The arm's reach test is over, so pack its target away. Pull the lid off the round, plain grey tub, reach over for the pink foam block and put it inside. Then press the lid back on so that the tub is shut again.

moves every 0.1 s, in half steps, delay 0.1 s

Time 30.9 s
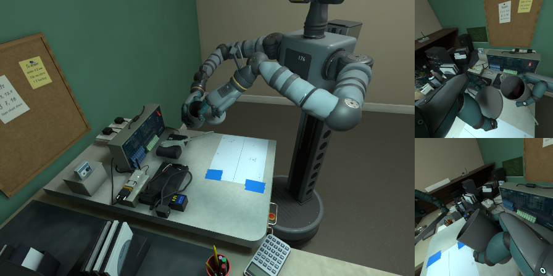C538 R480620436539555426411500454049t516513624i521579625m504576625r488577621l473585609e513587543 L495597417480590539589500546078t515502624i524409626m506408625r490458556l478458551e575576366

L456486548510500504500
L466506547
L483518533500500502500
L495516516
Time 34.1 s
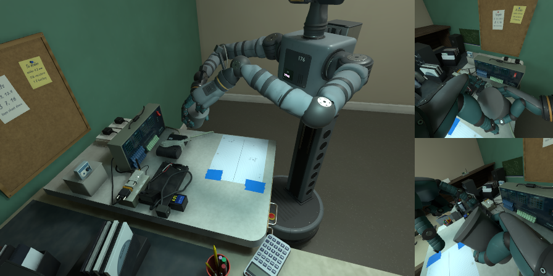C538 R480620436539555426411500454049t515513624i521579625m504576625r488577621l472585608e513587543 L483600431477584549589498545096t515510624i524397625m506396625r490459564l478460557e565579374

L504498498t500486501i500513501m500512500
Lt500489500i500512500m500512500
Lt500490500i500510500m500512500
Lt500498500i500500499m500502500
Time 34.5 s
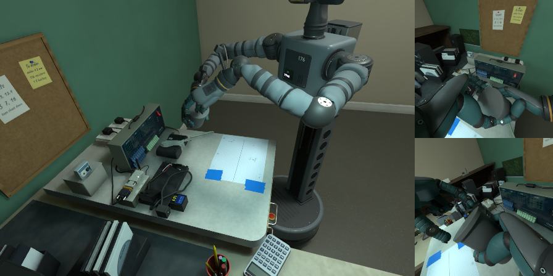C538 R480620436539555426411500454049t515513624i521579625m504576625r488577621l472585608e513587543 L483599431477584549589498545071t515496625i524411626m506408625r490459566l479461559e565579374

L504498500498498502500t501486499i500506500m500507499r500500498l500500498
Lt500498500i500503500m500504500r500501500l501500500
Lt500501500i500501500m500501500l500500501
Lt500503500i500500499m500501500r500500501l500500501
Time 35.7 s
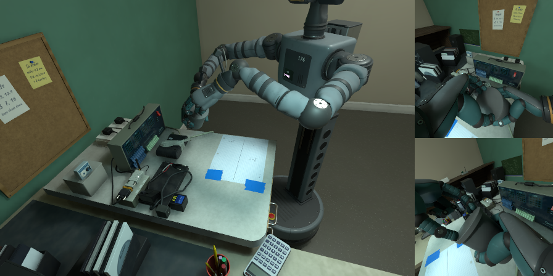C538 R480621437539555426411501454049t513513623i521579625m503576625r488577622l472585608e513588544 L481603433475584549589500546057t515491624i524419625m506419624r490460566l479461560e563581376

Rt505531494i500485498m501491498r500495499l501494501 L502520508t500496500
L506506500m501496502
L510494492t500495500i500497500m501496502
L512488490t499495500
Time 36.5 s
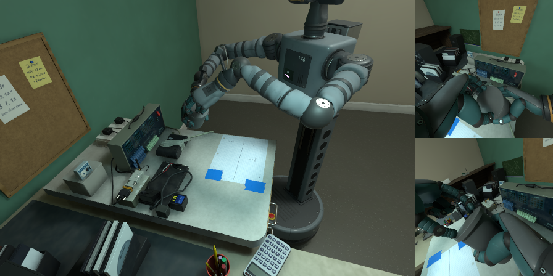C538 R480619436539554426411500454049t516514623i520580624m504576625r487578622l472584609e513587543 L483600431476584548589499546055t515486624i524417625m507415626r490460566l479461560e564580375

hold
Rt498530494r501495499 L504498498t501502500
hold
Lt500504500i500498500m500498500
Lt500509500i500492500m500492500
L502496498t500514500i500487500m500487500
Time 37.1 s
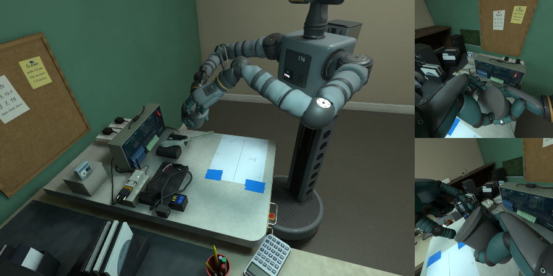C538 R480620436539555426411500454049t515514623i520579624m504576625r488578622l472584608e513587543 L483600431476584548589499546057t515489624i524417625m506417625r490460566l479461560e564580375

Lt500516500i500484500m500484500
Rt497530494 L502498500498500498500t500514499m500486500
hold
L502498500i500497499
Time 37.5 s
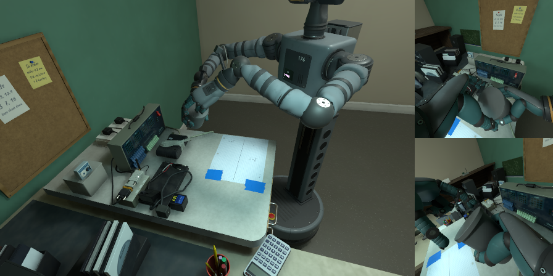C538 R480620436539555426411500454049t514514623i520579624m504576625r488578622l472584608e513587543 L482600431476585548589499546094t515508624i524399626m506399626r490460566l479461560e564579375

L502498500
L502498500498502498500
L502498500
L502500502
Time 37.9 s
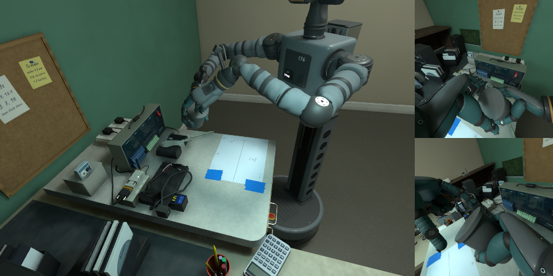C538 R480620437539555426411500454049t513514623i520579624m504576625r488578622l472584608e513587543 L482600431477585547589498545096t515511623i524396625m506395626r490460566l479461560e563579375

L500508504
L498516508
L498518508
L500514508
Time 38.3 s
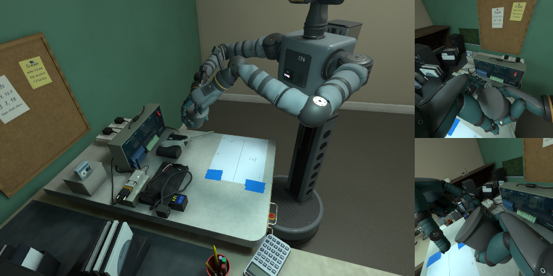C538 R480620437539555426411500454049t513514623i520579624m504576625r488578622l472584608e513587543 L481602432478585547589498545096t515511623i524396625m506395626r490460566l479461560e563579376

L502508504
hold
Rt497530494 L504500500
hold
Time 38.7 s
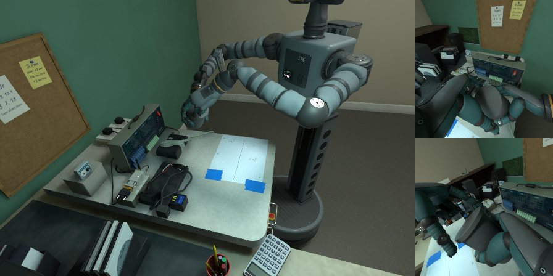C538 R480620437539555426411500454049t513514623i520579624m504576625r488578622l472584608e513587543 L481604433478585547589498545096t515511623i524396625m506395626r490460566l479461560e562581377

hold
L502500500t500492501i500508501m500504500
L504502502
Li500506500m500504499
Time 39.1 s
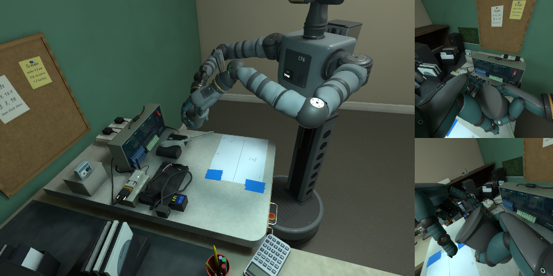C538 R480620437539555426411500454049t512514623i520579624m504576625r487578622l472585608e513587543 L481604434478585547589498545096t515509624i524398625m506396626r490460566l479461560e562581377

L504498500500498502500t500496500i500504500m500504500
Lt500496500i500504500m500505500
Lt500501500i500505500m500505500
L504500498i500499500m500505500
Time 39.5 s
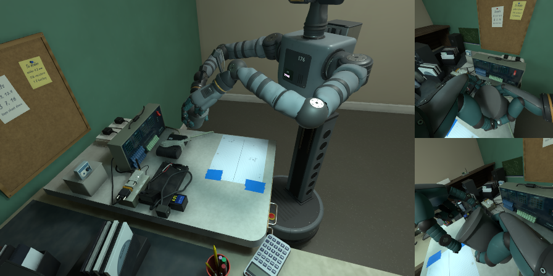C538 R480620437539554426411500454049t512514623i520579624m504576625r487578622l472585608e513587543 L481604434477585547589499546083t515502624i524406625m506402625r490460566l479461560e562581377

Li500499500m500505500
L504498500m500505500
L504496500t500494501i500503500m500503500
L506494498t501479502i499510501m500509500r500500498l500499498
Lt501465499i499517500m500516498r500500497l501500497
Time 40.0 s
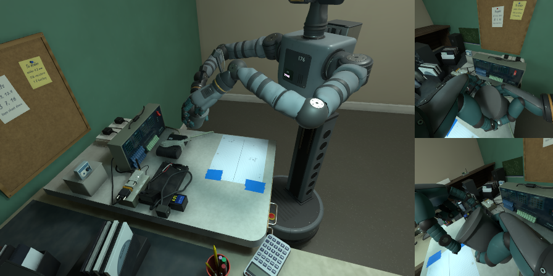C538 R480620436539555426411500454049t512514623i520579624m504576625r488578622l472585608e513587543 L481604434477585547589499546082t515504624i524406625m506407625r490460566l479461560e562581377

L504496498498500502500t502462497i499519500m500520497r500500497l501500497
Li498519500r500500497l501499497
Lt501464497i498519500m500520497r500500497l501500498
Lr500500497l500500498
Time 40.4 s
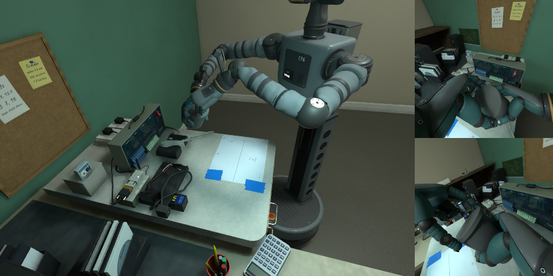C538 R480619436539555426411500454049t512514623i521579624m504576625r488578622l472585608e513587543 L481604434477586546589500546077t516500625i524407625m506407625r490460562l479460555e562581377

Lr500500497l500500498
hold
Rt499523496i500489499m501493498r501496500l499496501 Lr500499497l500499498
Rt499508499i500496500m500498499r500499500l500499500
Rt500499500i500501500m500501500r500501500l500501500 L502498498
Ri500501500m500501500l500501500 L502500498t500464497r499499499l500499499
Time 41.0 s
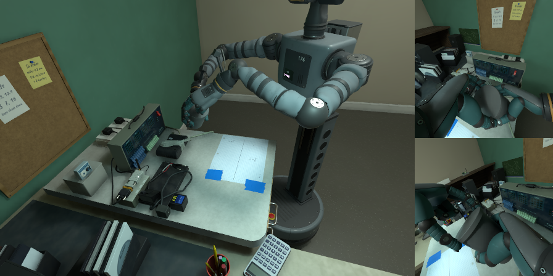C538 R480619436539555426411500454051t512512623i521580624m504577625r488578622l472586608e513587543 L481604434477586546589500546077t515500625i524408625m506408625r491459557l479459552e562581377

Rt499499500i500501500m500502500r500502500l500501500
R504498500t499499500i500501500m500502500r500502500l500501500
Rt500495500i500505500m500507500r500507500l500505500 Lr500498499
Rt501489501i500512501m500513500r500512500l500508499
R502496502t502484501i500516501m500517500r500516500l500507498 L506498496
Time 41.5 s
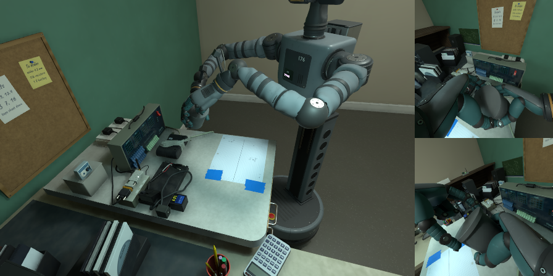C538 R480620437539555426411500454062t512508623i521585624m504583625r488585622l472591608e513587543 L481604434477586546589500546077t514500625i524408626m506408625r490458556l478458551e562581377

R495486514t502484500i500517500m500517500r500516500l500510496 L515498481
R489474530t502488499i500511499m500514500r500513499 L526494461e529494471
R482466539r500508499l499509495 L537492437
R480464543l499505497 L545490418
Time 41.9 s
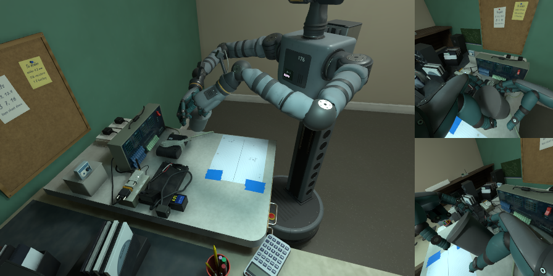C538 R478616441539555426411500454096t515489623i521605624m504604626r487604622l473600604e514586546 L484603428476586546589500546077t514500625i524408626m506408625r490457556l478458551e566580374

R482468539r500502500 L548494408500500498500
R487474531 L546496406496500498500
R493486518 L542500410486500491500t503464497
L537504415479498487500
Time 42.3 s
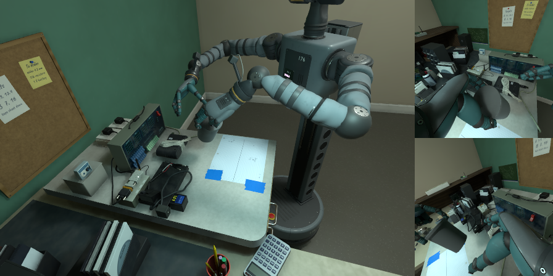C538 R474610449539555426411500454096t515488623i521605624m504606626r487607621l473601604e517584550 L494602407477587544589500546077t514500625i524408626m506408625r490457556l478458551e581581363

L536504413477498485500e533478485
L538504407479498485500e537480485
L540506404479498487500e537486487
L542506404479498487500
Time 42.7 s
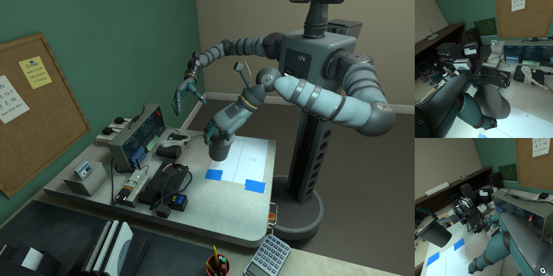C538 R473610449539555426411500454096t515488623i521605624m504606626r487607621l473601604e518584550 L502604387487595528588498548077t515500625i524408625m506408625r490457556l478458551e590577359

R502498500 L542506404479498487500
L540506408479498487500
L535506415477498487500
L531512427477498487500
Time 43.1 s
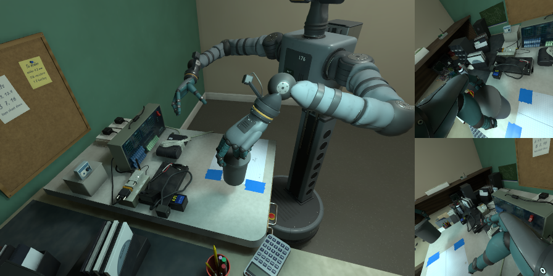C538 R473610449539555426411500454096t515488623i521605624m504606626r487607621l473601604e517584550 L511606365496599512587497549077t515500625i524408625m506408625r490457556l478458551e598575357

L524538443484498491500
L518562459
L511570478
L506566494
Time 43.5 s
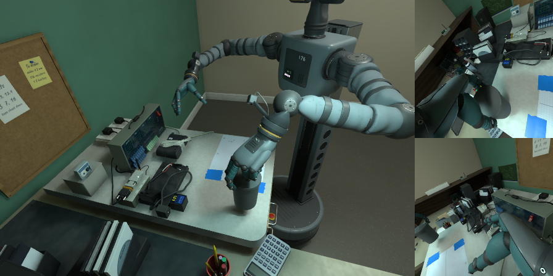C538 R473610449539555426411500454096t515488623i521605624m504606626r487607621l473601604e517584550 L516616353502600503586497550077t515500625i524408625m506408625r490457556l478458551e603577357

L502548502e504508500
L502530502e500502500
L502512502e498502500
Le492508502
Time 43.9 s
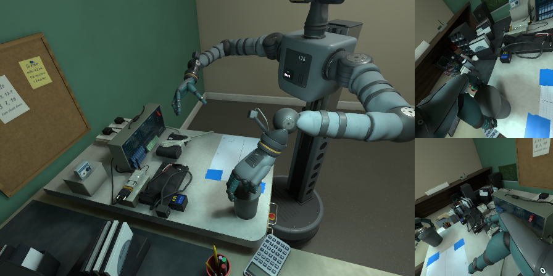C538 R473610449539555426411500454096t515488623i521605624m504606626r487607621l473601604e517584550 L516625353501600503586497550077t515500625i524408625m506408625r490457556l478458551e604580357

hold
Lt500464498
hold
hold
